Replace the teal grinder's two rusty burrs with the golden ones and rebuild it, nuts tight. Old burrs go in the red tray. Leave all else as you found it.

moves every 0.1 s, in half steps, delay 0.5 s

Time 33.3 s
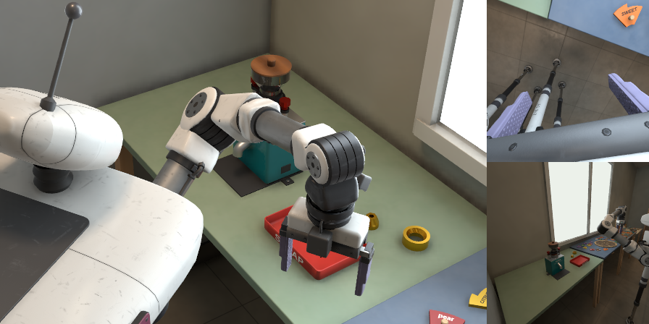C538 R533726468500600501590500457110e490701540

hold
R500496500
R500488500e500488500
R500476500e500474500
R500464500e500462500
R500456500e500458500
R500446500e500452497
R500446500e500452497
R500454500e499454498
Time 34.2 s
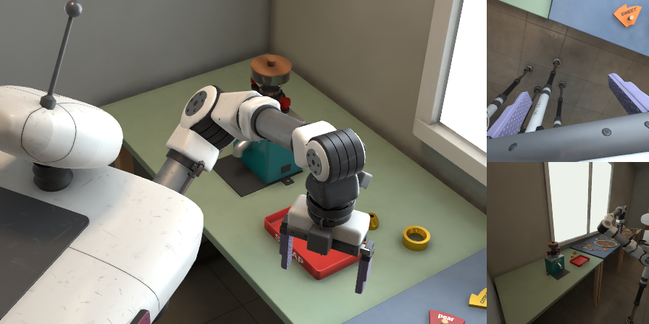C538 R533725468500600500590501457110e490700540

R500458500e500458500
R500458500e500458500
R500460500e500458500
R500460500e500458500
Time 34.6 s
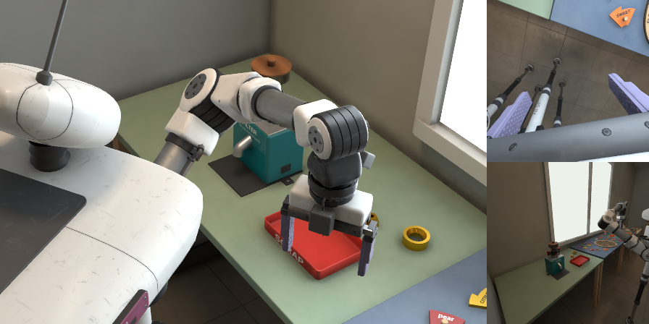C538 R533716468500600500590500457110e490692540

R500458500e500458500
R500456500e500458500
R500458500e500458500
R500460500e500458500
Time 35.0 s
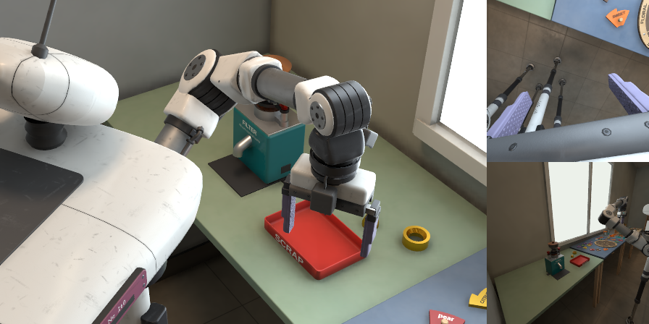C538 R533705468500600500590500457110e490682540

R500460500e500458500
R500460500e500460500
R500460500e500460500
R500460500e501460502
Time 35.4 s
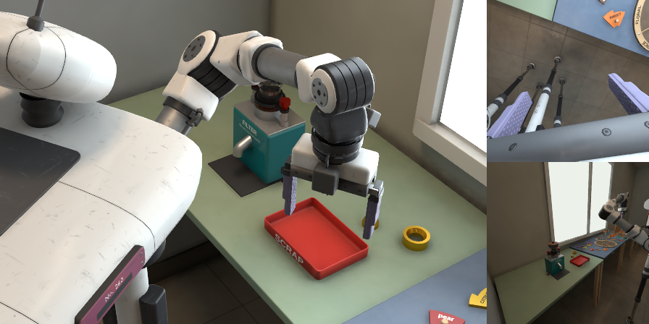C538 R533696468500600500590500457110e490673540

R500466500e501460504
R500476500e501468504
hold
hold
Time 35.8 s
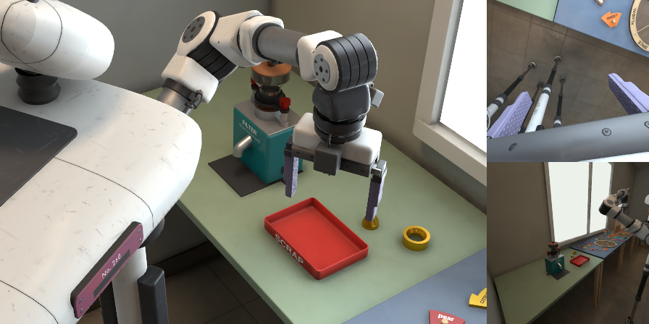C538 R533688468500600501590500457110e490665540

hold
hold
hold
hold
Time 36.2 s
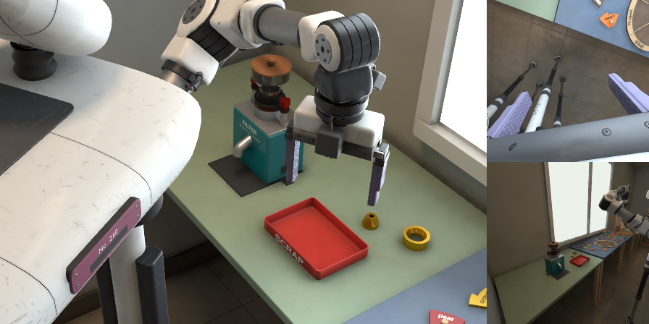C538 R533681468500600501590500457110e490657540

B501502498
B504506494
B508512488
B513517482
B516522476
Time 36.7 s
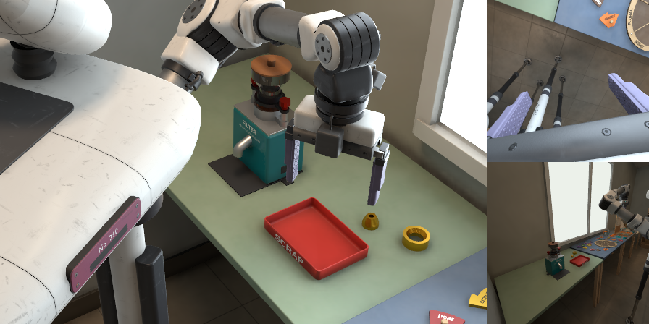C538 R533681468500600501590500457110e490656541

B520526472
B523530468
B525534464
B527537460
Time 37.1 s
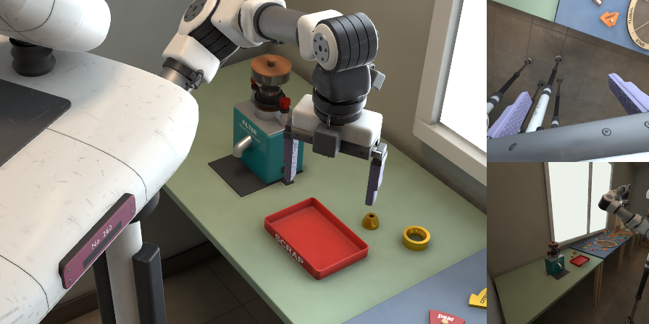C538 R532681469500600501589501455110e490656542

B530539457
B532541456
B533542454
B533543453
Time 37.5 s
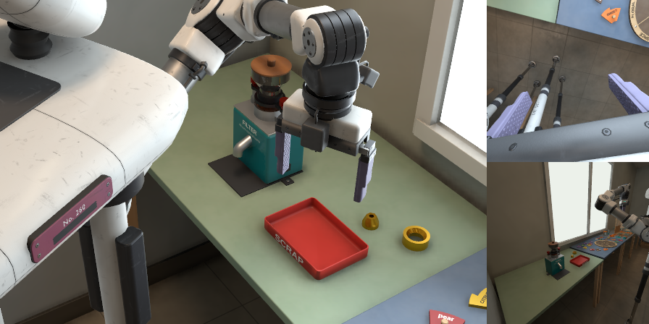C538 R528681472500600501585501448110e493656547

B533543453
B532542455
B531540456
B529539458
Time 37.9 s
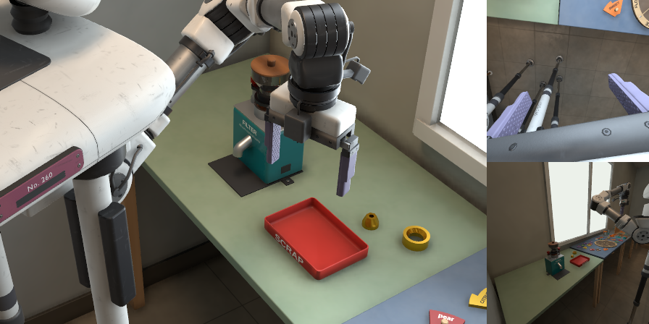C538 R524681476500600501578501437110e498656556

B528537460
B525533464
B522529468
B519526472
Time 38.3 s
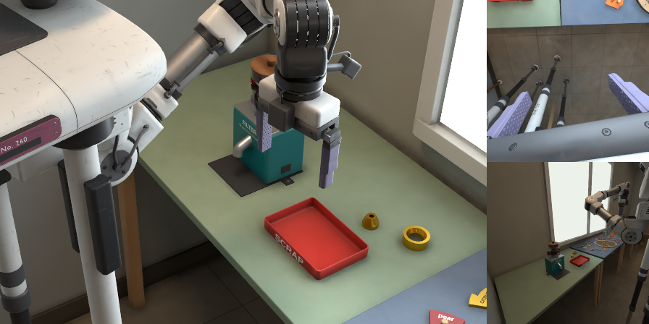C538 R520681482500600501569500427110e505656564

B516522477
B512517482
B508511488
B504506493
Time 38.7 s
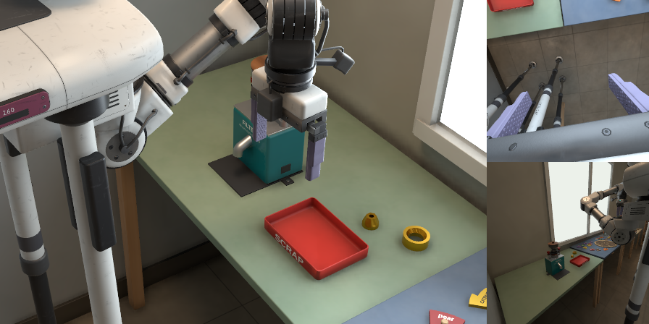C538 R517681487500600501560500420110e512656570

hold
hold
hold
hold
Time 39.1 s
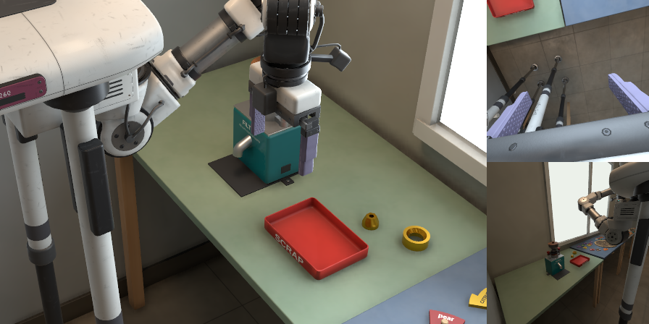C538 R515681490500600500555500416110e516656574

hold
R500506524500500497500
R501514550502502496500
R502524584505502493500
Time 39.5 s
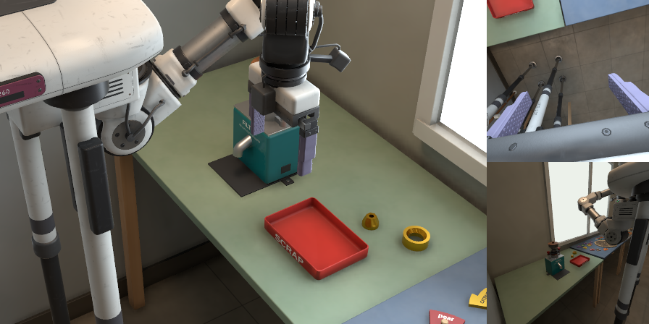C538 R515681490500600501554500416110e517656574

R502528605506504489500
R502532618509504486500
R505532621510504484500e447532603
R506532622510506484500e418518610
R505532624510506484500e391508609
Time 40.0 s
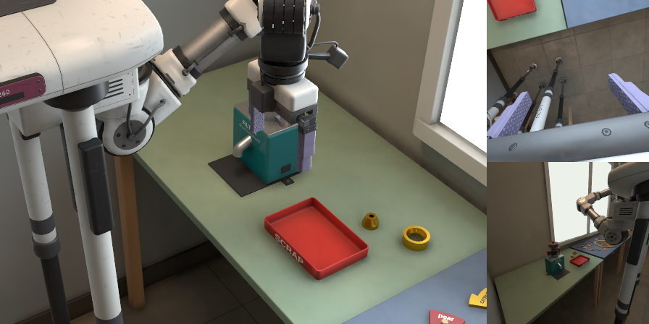C538 R515682493501600501554500416110e516658579

R502532623512504484500e379510601
R502532621511504485500e364512590
R504530616509504486500e357518580
R504528611508504488500e364526564
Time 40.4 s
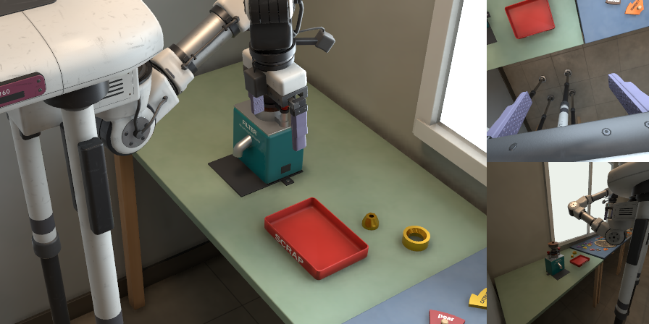C538 R516689518511599506551499414110e509665599

R502522587505502490500e388522542
R500516561503502495500e416512523
R500508530e454502508
R501504510502500499500
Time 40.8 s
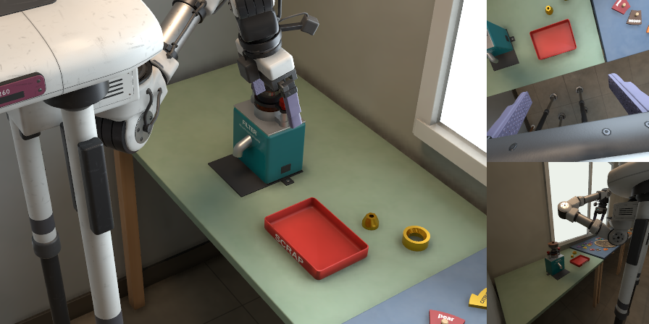C538 R517696544523597512548500412110e484668621

hold
hold
R501508526502500499500e473510508
R502516557503500495500e433518511
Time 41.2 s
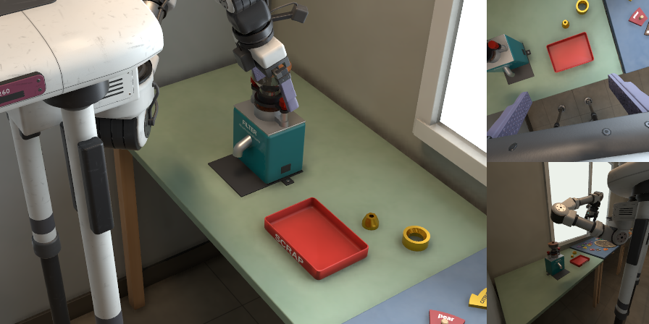C538 R517701562530594515546500411110e460673631

R503528591506500489500e394540519
R503536612508502485500e374558515
R503540625508502482500e377586512
R504538629510502481500e393604506
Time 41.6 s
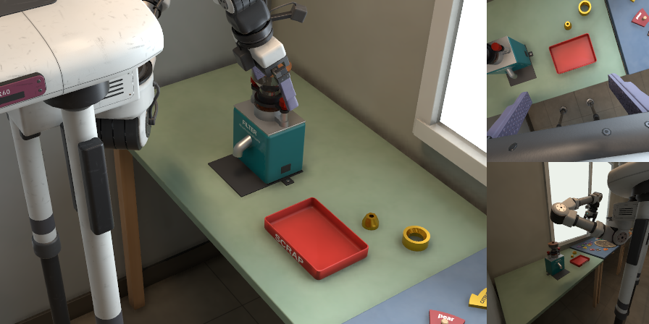C538 R518702564531594515546500411110e458673631

R506538631511502479500e404614497
R504540629513502478500
R504540629513502478500
R504538629511502479500
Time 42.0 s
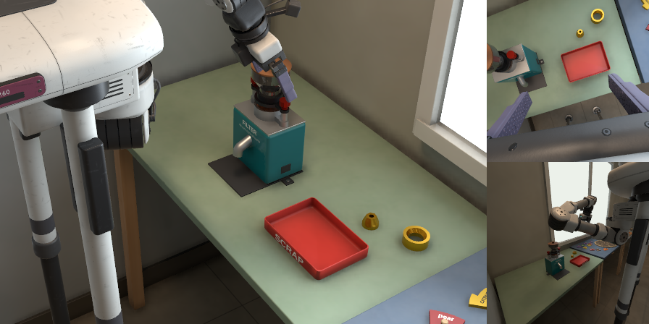C538 R518707581537591519545500411110e439681634

R505538626510502481500
R504538619508500482500
R502530597508500488500
R501522568505500493500
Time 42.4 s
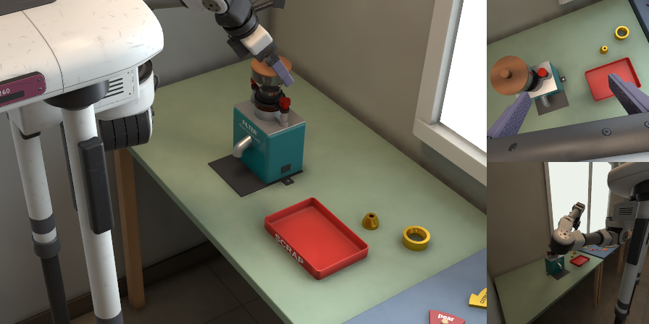C538 R519714604548585523544500410110e417704633

R502512536502500496500
hold
hold
hold
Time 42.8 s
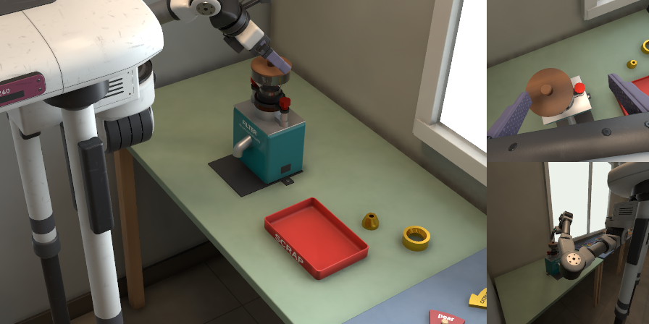C538 R520723634561574528542500409110e405724626

hold
R503518497
R503538495
R502550496e498540486
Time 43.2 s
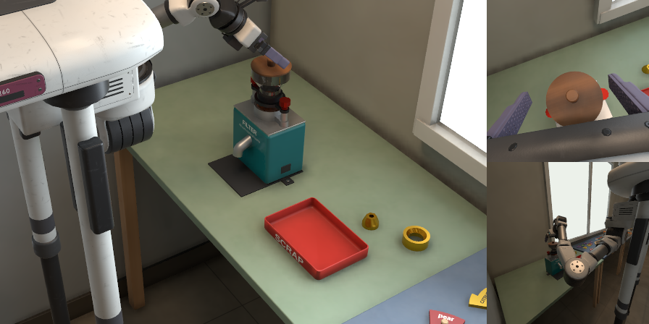C538 R520726643564571529542500409110e404729624

R502554499
R502552499
R500542500
R500522500
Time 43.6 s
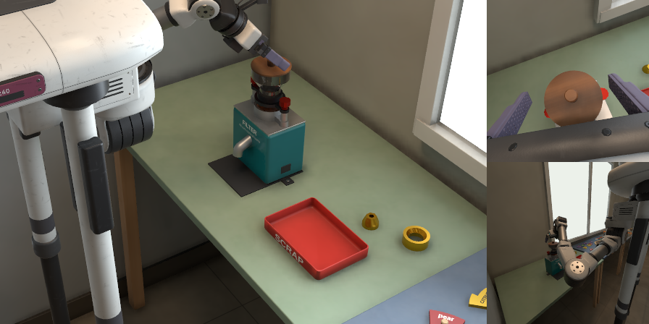C538 R521727643564571529542500409110e403729624

R500508500
hold
hold
R500504500500500500471
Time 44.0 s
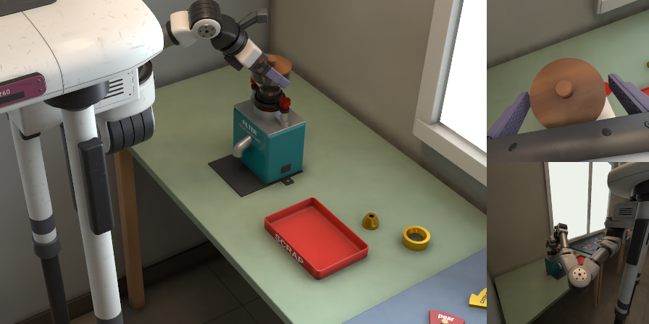C538 R521739642564571529542500409110e402737621

R498506501500500500460
R498506501500500500460
R500502500500500500460
R500500500500500500460
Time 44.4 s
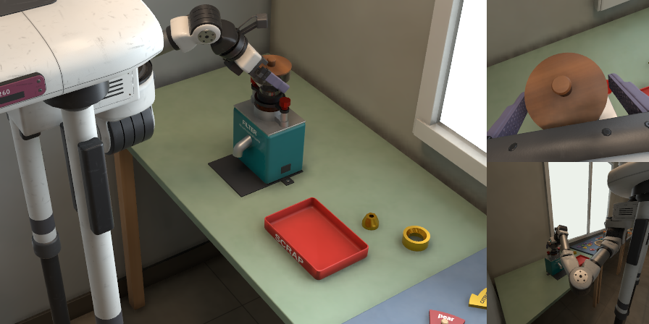C538 R521741642564571529542500409110e402739619

R500498500500500500490
R500480500500500500490
R500462503500500500490
R499460523500498500500
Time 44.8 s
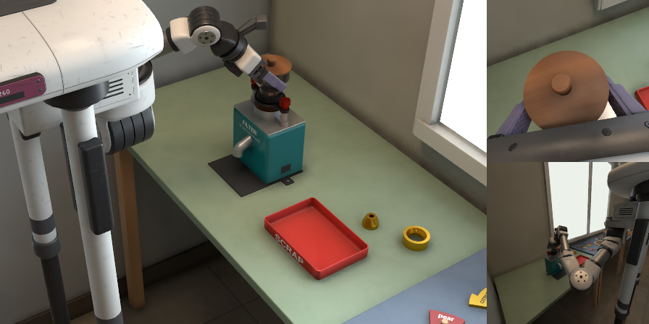C538 R521742642564571529542500409089e402740619

R498470549500496500500
R499478584500492500500e515484514
R499486608500488500500e519488515
R498498622502486499500
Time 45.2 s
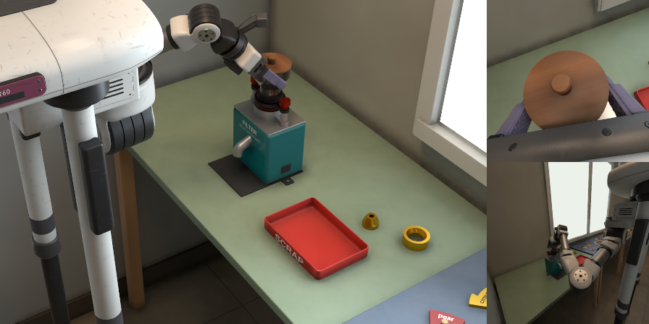C538 R521740642564571529542500409088e402739620

R496510626502484499500
R496528623503484500500
R497546617501482502500
R497568606500482500500e529522506
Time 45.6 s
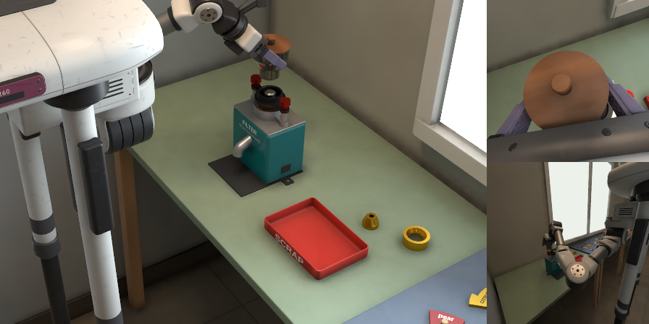C538 R521734652563571531544500410088e404733623

R498582595502482499500e531534502
R498600579503482500500e529544496
R497608564501482502500e525546492
R499618544500484500500e518542490
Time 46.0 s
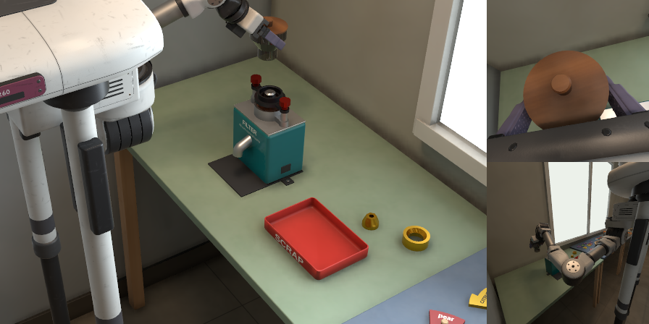C538 R520737681559571538555500416088e408731626

R498620531500486500500e508528491
R497618521502488499500e502516493
R496608511503490500500e502512496
R497588503500492500500e503516495
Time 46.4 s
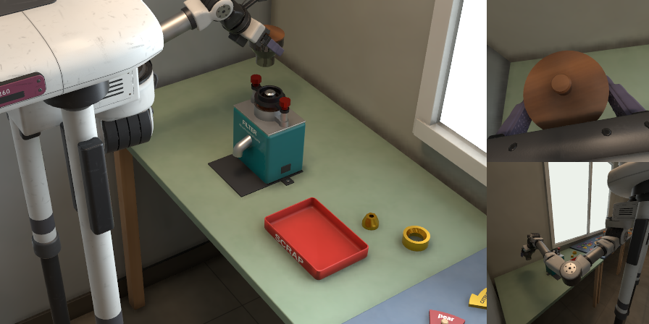C538 R520752698554571545564500423088e414737627

R499564498e503510497
R500538500e501496502
R500522500e501490504
hold
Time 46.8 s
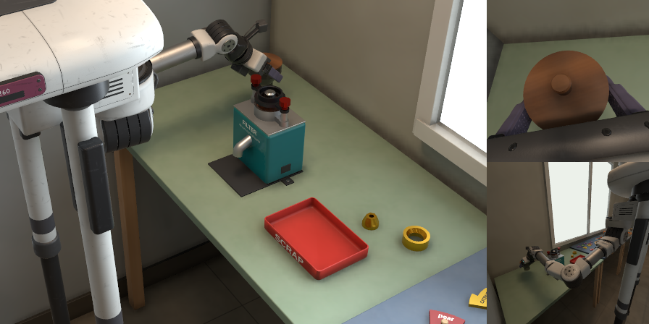C538 R520779706549571551572500431088e417743625

hold
hold
R499506498500500503518
R499500498500500503522
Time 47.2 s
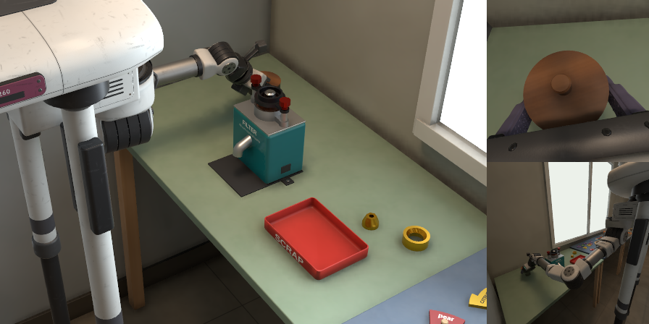C538 R519791707548571552574500433088e417745624

hold
hold
hold
hold
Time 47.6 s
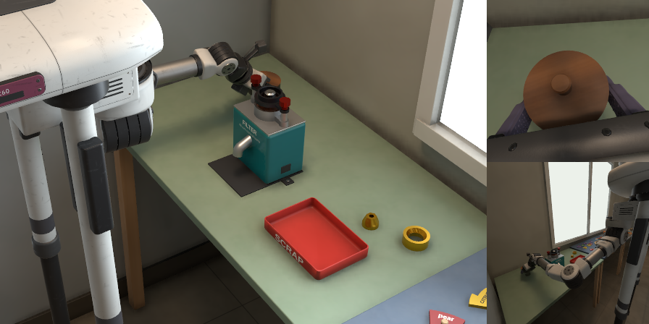C538 R520791707548571552574500433088e417744625

hold
R500496500
R500478500
R500458500
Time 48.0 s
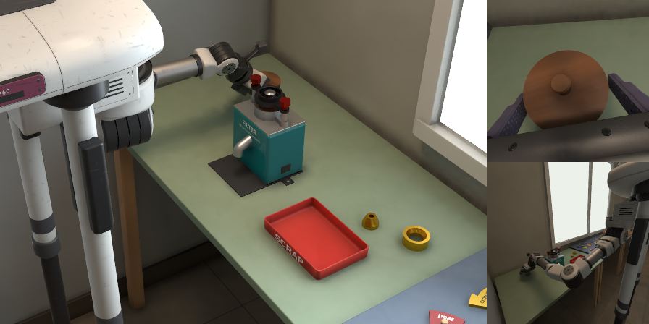C538 R519791707547571552574500433110e417743625

R500442500
R502430499500502500460
R502414487494506505460
R503400470486512512460e499430523
R506398447483518517500
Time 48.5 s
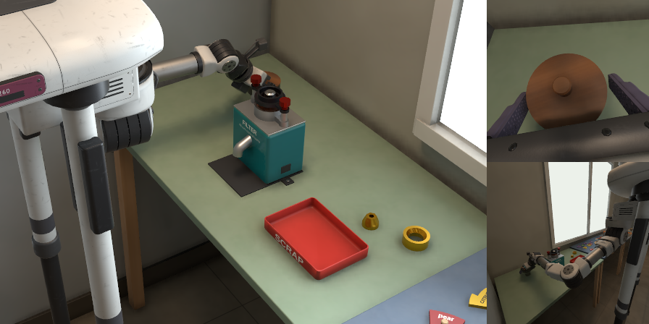C538 R519788707547571552574500433110e417742625

R511406421480522520460
R513418400479524524460
R513430387477526528462
R513446379477526531500
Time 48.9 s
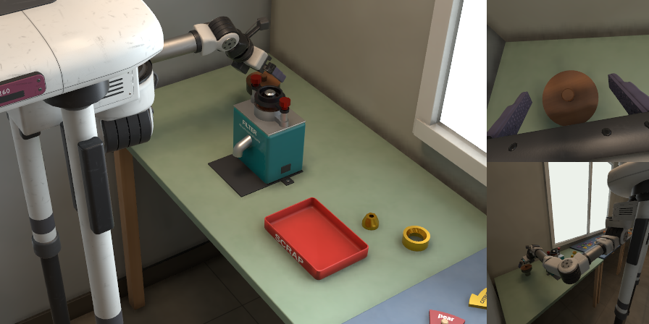C538 R520772705547574549572501431110e415734628

R514454373478526533500e537446515
R515464369481528533500
R514472368482528531500
R514482368485526532500
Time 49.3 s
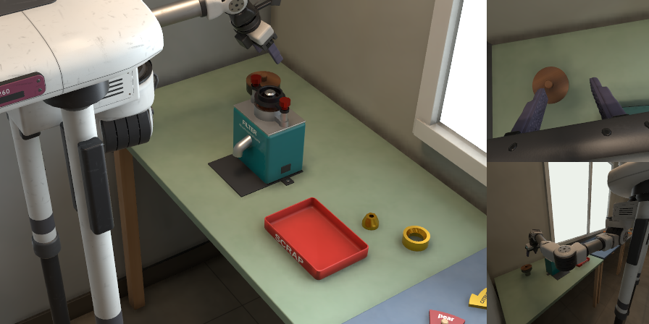C538 R522753687540586531560500420054e415718632

R514492371487522530500
R513508382488518526500
R509522401492514521500
R505532437495510512500
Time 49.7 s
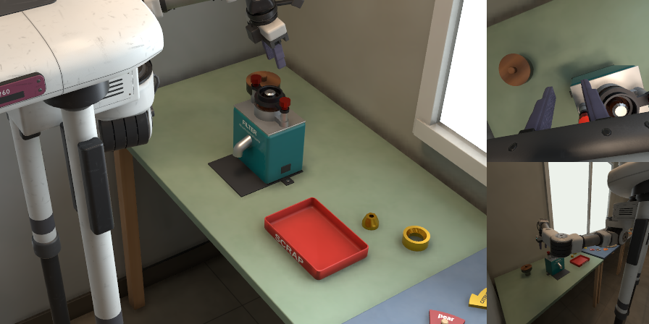C538 R524744664526596514546501411038e422705635

R503534470497506505500
R501524492
hold
hold
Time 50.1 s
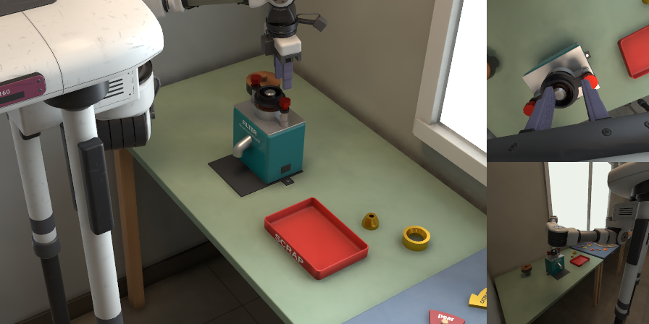C538 R527743635504600502529500404038e433698637

hold
R502508499500500500479
R502514499501500502462
hold
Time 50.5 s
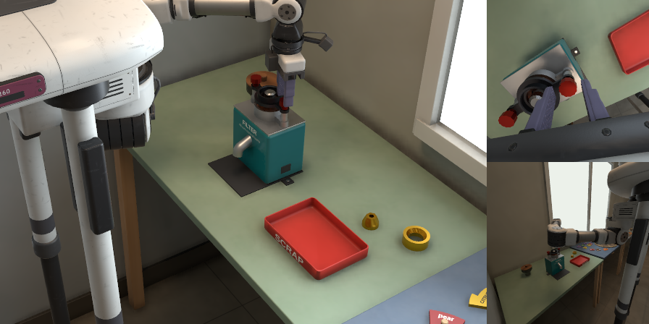C538 R527749629500600500526500403038e437699637

R501504502500500500500
R500500500
R500500500499492498500
R500500500497452500500
R500500500497408500500
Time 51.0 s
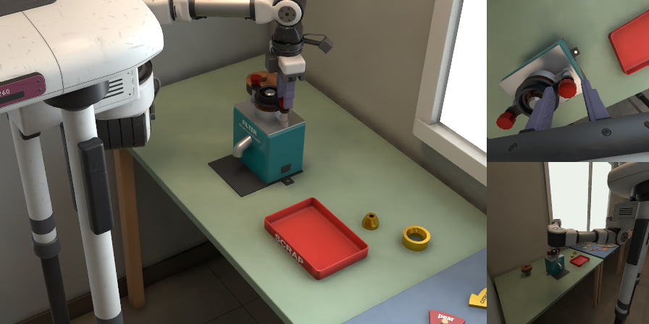C538 R527750629500600500526500403035e437700637

R500500500500384500500
R500500500500380500500
R500500500500380500500
R500500500500380500500
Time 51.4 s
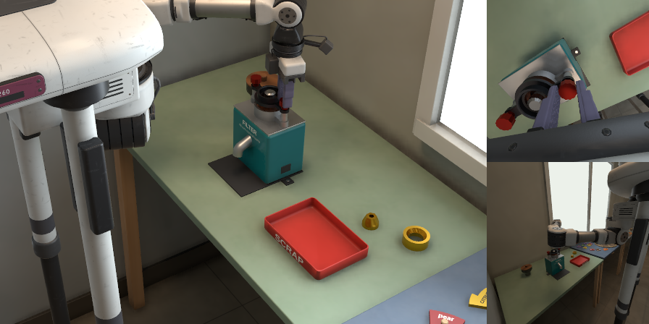C538 R527750629500600501526501404024e437700637

R500500500500380500500
R500500500500380500500
R500500500500380500500
R500500500500380500500
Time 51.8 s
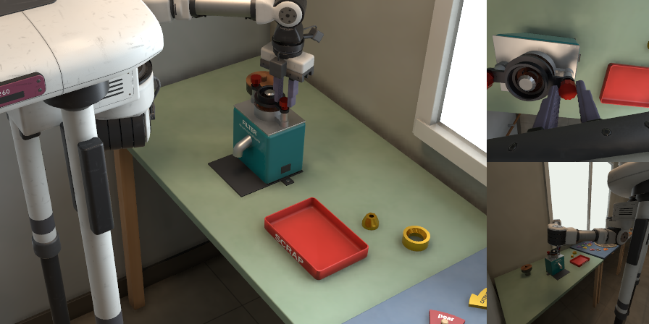C538 R527750629500600500586500448024e437697637

R500500500500380500500
R500500500500380500500e497484497
R500500500500380500500
R500500500500380500500
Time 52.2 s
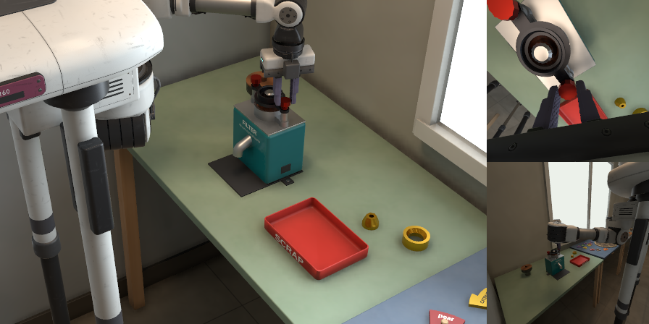C538 R527750629500600500595500532024e437694637

R500500500500380500500
R500500500500380500500
R500500500500380500500
R500500500500380500500
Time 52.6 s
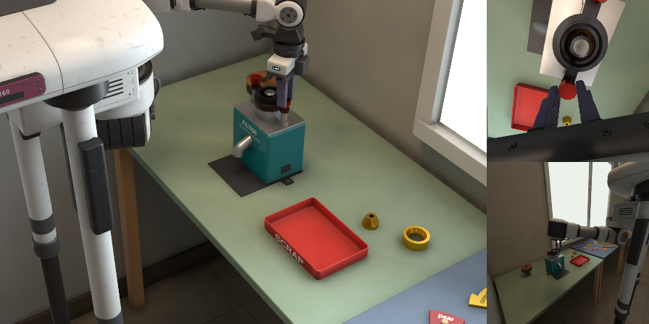C538 R527750629499600500537500593024e437690636

R500500500500380500500
R500500500500380500500
R500500500500380500500e500490497
R500500500500380500500e497508503
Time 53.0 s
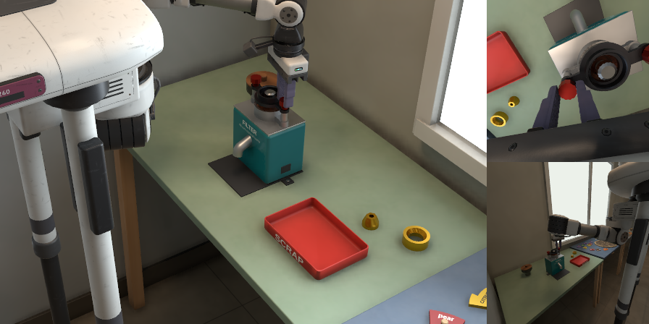C538 R527750629499600500453500588024e437685635

R500500500500380500500
R500500500500386500512
R500500500500424500500
R500500500500466500500
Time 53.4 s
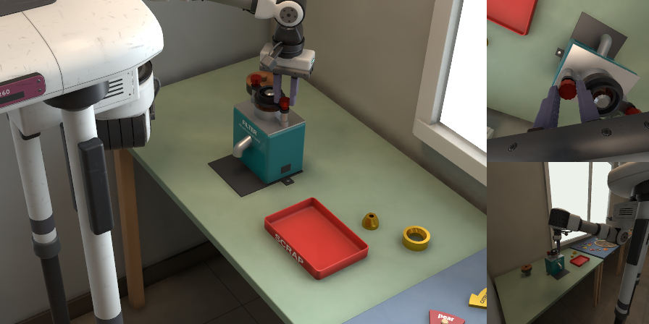C538 R527750629500600500405500532024e438679633

hold
hold
R500500500500500500500
hold
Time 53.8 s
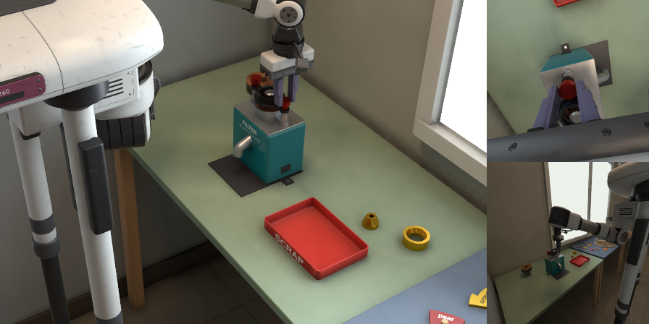C538 R527750629500600500420500441024e438677633

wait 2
R500500500500548500500e495520507
R500500500500596500500
R500500500500618500500
R500500500502620499500
R500500500500620500500
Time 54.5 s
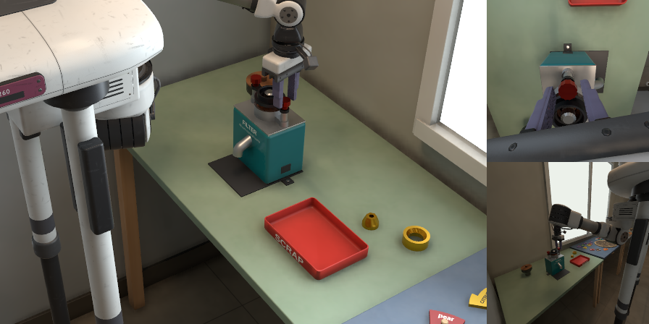C538 R527750629500600500430500429036e438676632

R500500500500620500500
R500500500500620500500
R500500500500620500500
R500500500500620500500e501532507
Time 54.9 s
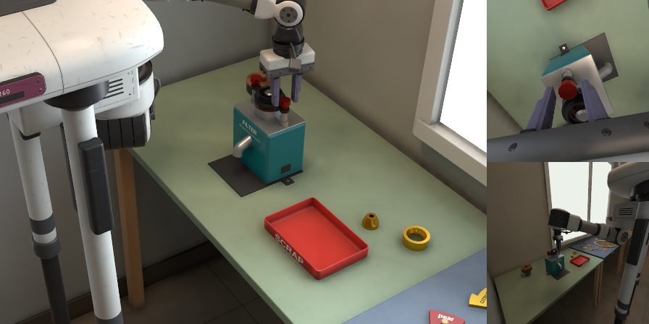C538 R527750629500600500403500476036e437680634

R502500499502620499500
R500502500500620500500
R500500500500620500500
R500500500500620500500
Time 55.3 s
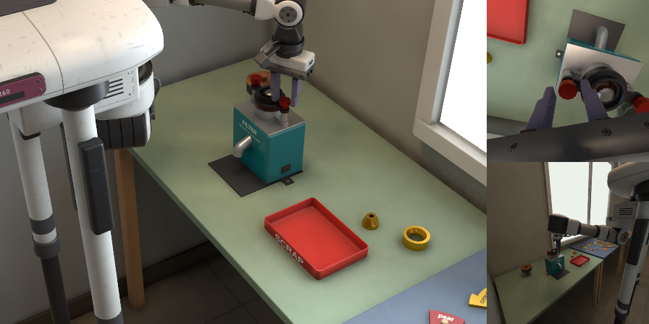C538 R527750629500600500413500549036e437686635

R500500500500620500500
R500500500500620500500
R500500500502620499500
R500500500502620499500
